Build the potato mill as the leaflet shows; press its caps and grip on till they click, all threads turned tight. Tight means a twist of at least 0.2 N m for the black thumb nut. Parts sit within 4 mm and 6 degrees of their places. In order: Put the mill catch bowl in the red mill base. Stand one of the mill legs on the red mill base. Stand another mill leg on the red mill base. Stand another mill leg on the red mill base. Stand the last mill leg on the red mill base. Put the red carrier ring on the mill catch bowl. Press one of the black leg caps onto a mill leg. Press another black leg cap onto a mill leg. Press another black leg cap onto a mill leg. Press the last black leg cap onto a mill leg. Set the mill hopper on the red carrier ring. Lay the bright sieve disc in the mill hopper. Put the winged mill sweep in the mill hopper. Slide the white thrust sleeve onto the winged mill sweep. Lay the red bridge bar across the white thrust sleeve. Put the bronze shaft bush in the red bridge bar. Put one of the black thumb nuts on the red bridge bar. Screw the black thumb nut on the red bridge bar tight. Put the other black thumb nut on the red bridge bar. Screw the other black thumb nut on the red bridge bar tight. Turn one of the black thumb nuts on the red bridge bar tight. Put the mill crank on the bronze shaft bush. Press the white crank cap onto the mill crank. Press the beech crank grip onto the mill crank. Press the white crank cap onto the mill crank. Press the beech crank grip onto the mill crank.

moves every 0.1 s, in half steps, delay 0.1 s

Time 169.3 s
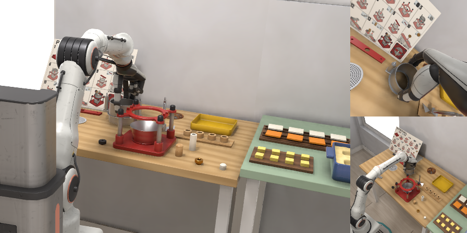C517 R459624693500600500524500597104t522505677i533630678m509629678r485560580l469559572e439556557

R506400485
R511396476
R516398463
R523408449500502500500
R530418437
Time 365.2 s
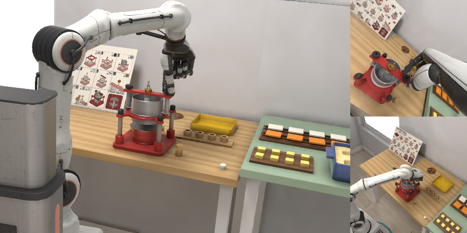C517 R503591629500600500515500599002t507549677i535581678m510563599r486559588l469558579e436546520

Rt512505498i492495497
Rt511507498i493494498
Rt510508498i495493498
Rt505500500i497501500
Rt503497500i499503500
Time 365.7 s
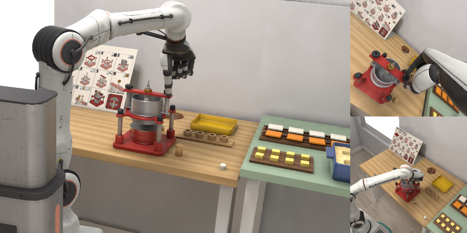C517 R503591629501600500515500599010t518544677i523586678m510563599r486559588l469558579e436546520

Rt501496500i499505500
Rt498497500i502503500
Rt491500500i509500500
Rt485505500i515495500
Rt484509500i516492500
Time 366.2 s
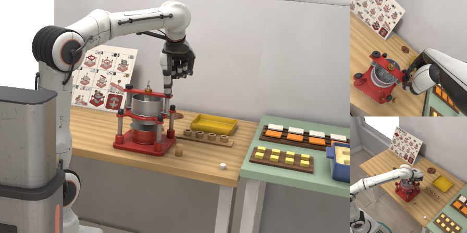C517 R503591629500600500515500599016t517540677i526590678m510563599r486559588l469558579e435546520

Rt490509499i509492499
Rt499509499i501492499
Rt505509499i495491498
Rt507509499i494491498
Rt508505500i496494498
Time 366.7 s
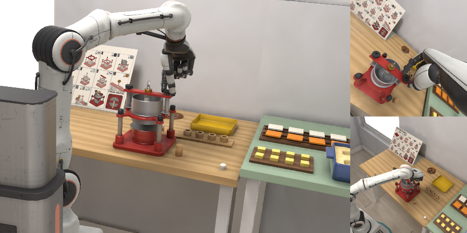C517 R503591629500600500515500599000t504551677i539579678m510563599r486559588l469558579e436546520

Rt508504500i496495498
Rt509503500i495496498
Rt511503499i494496498
Rt512503498i493496497
Rt513504498i493495497
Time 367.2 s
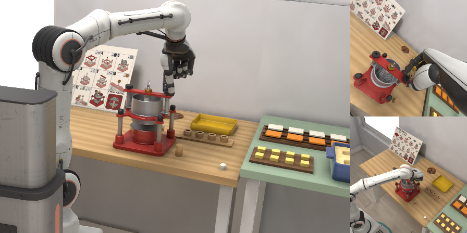C517 R503591629500600500515500599003t507549677i534582678m510563599r486559588l469558579e436546520

Rt512506498i493494497
Rt510507498i494493498
Rt508509498
Rt503499500i498502500
Rt501496500i499505500
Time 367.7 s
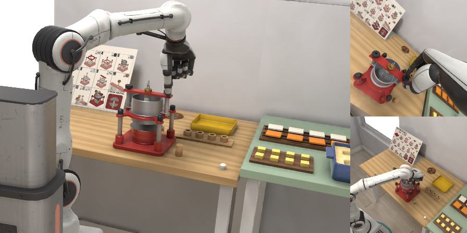C517 R503591629501600500515500599010t520543677i523586678m510563599r486559588l469558579e436546520

Rt500496500i501505500
Rt494498500i506502500
Rt487503500i513497500
Rt483507500i515493500
Rt487509499i512491499
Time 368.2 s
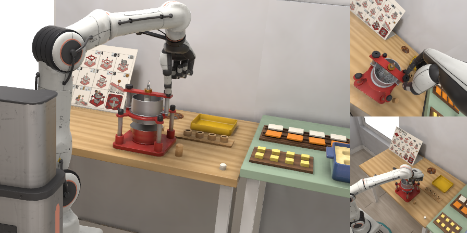C517 R503591629500600500515500599015t514540677i529590678m510563599r486559588l469558579e436546520

Rt495509499i504492499
Rt504509499i498491498
Rt508509499i495491498
Rt508505500i495494499
hold
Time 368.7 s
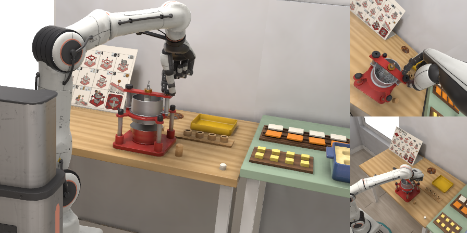C517 R503591629500600500515500599000t504552676i539579677m510563599r486559588l469558579e436546520

Rt508503500i495495498
Rt509503499i494495497
Rt511503498i493496497
Rt512504498i493496497
Rt512506498i493495497
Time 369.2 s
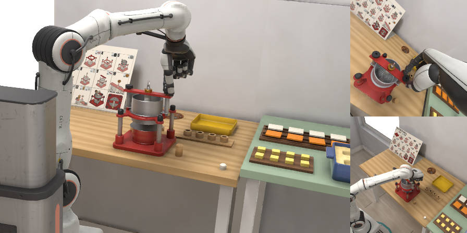C517 R503591629500600500515500599004t509547677i533583678m510563599r486559588l469558579e436546520

Rt511507498i494494498
Rt509508498i495493498
Rt504499500i496501500
Rt502497500i498504500
Rt501496500i500505500
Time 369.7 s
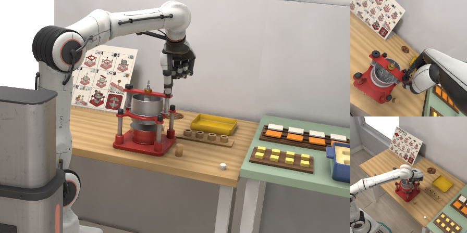C517 R503591629501600500515500599011t520542677i522587678m510563599r486559588l469558579e436546520

Rt497497500i504503500
Rt490501500i511500500
Rt484506500i516495500
Rt484509500i514492500
Rt492509500i507491500
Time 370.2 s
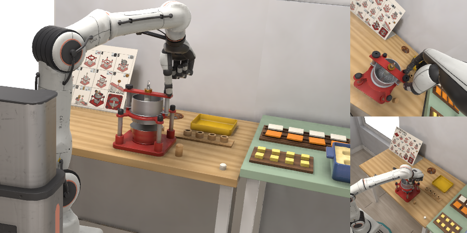C517 R503591629500600500515500599013t510541677i533589678m510563599r486559588l469558579e436546520

Rt501509499i500491499
Rt507510499i495491498
Rt507508499i494492498
Rt507504500i495495498
Rt508503500i496495498
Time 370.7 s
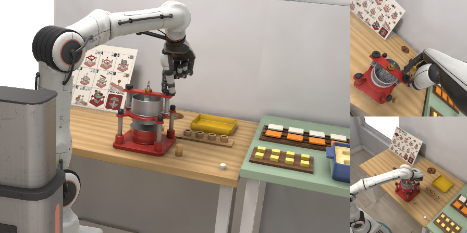C517 R503591629500600500515500599000t504552677i537579678m510563599r486559588l469558579e436546520

Rt509503499i495496497
Rt510503499i494496498
Rt511504498i493496497
Rt512505498i493495498
Rt512506498i494494498
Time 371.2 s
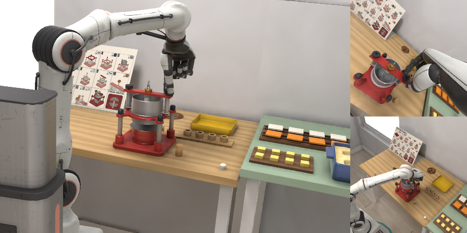C517 R503591629500600500515500599006t510547677i531584678m510563599r486559588l469558579e436546520

Rt511508498i495493498
hold
Rt503498500i498503500
Rt501495500i499505500
Rt499496500i501505500
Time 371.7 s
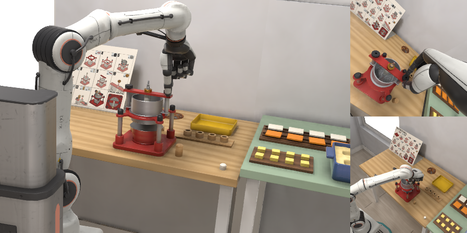C517 R503591629501600500515500599012t520542677i523587678m510563599r486559588l469558579e436546520

R498500499t492499500i507502500
Rt486504500i514497500
Rt484508500i516492500
Rt489509499i511491499
Rt497509499i503491499
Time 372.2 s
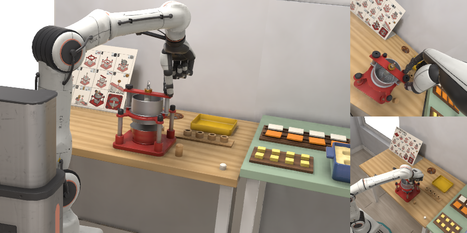C517 R503591629500600500515500599011t507543677i537587678m510563599r486559588l469558579e435546520

Rt504509499i496491498
Rt507509499i494491498
Rt507505500i495494499
Rt508504500i496495499
Rt509503500i496496498
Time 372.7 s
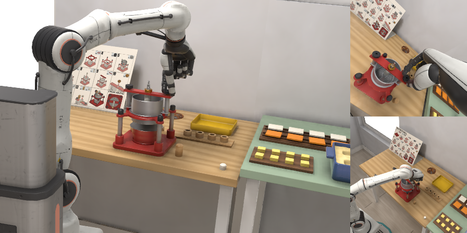C517 R503591629500600500515500599000t505552676i537579678m510563599r486559588l469558579e435546520

Rt510503499i494496497
Rt511503498i493496497
Rt512504498i492496497
Rt512506498i493495497
Rt511508498i494494498
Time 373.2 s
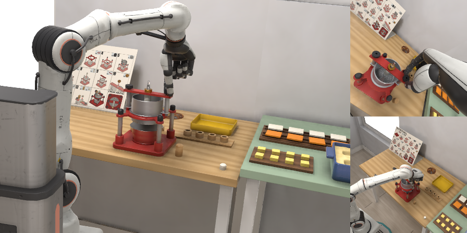C517 R503591629500600500515500599007t512545677i530584678m510563599r486559588l469558579e435546520

Rt509508498
Rt504499500i497501500
Rt502496500i499504500
Rt500496500i500505500
Rt495498500i505503500
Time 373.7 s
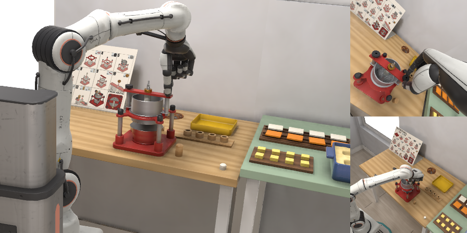C517 R503591629500600500515500599012t520542677i522588678m510563599r486559588l469558579e435546520

Rt488502500i512499500
Rt484507500i516493500
Rt486509500i514491500
Rt494509499i506491499
Rt502509499i498492498
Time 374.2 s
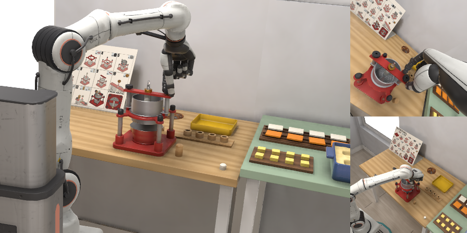C517 R503591629500600500515500599007t504545677i539585678m510563599r486559588l469558579e435546520

Rt507509499i494491498
Rt508505500
Rt508504500i496495499
Rt508504500i495495498
Rt509503499i494496498
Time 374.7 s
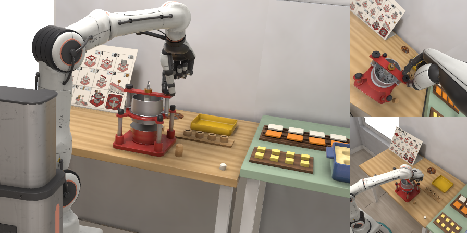C517 R503591629500600500515500599000t505551677i538579678m510563599r486559588l469558579e435546520

Rt511503499i494496498
Rt512504498i493496497
Rt513505498i493495497
Rt512507498i493494497
Rt510508498i495493498
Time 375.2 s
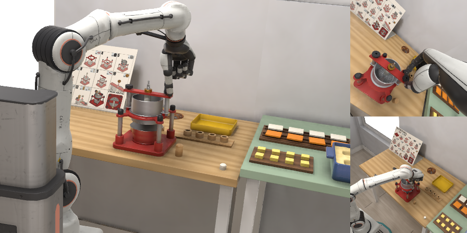C517 R503591629500600500515500599008t514545677i528585678m510563599r486559588l469558579e436546520

Rt504500500i496501500
Rt502497500i499503500
Rt501496500i500505500
Rt498497500i503504500
Rt491500500i509501500
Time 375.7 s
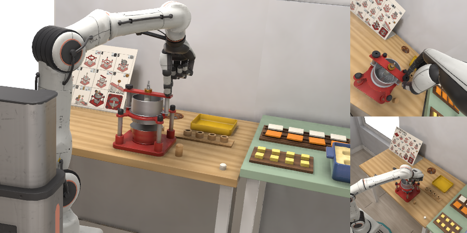C517 R503591629500600500515500599014t521541677i522589678m510563599r486559588l469558579e435546520

Rt484505500i514495500
Rt484509500i515491500
Rt490509499i509491499
Rt499509499i501492499
Rt506509499i496491498
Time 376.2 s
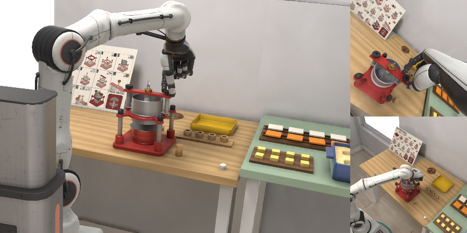C517 R503591629500600500515500599004t502547677i540583678m510563599r486559588l469558579e435546520

Rt508509499i494491498
Rt508505500i496494498
Rt508504500i495495498
Rt509503500i495496498
Rt511503499i494496498
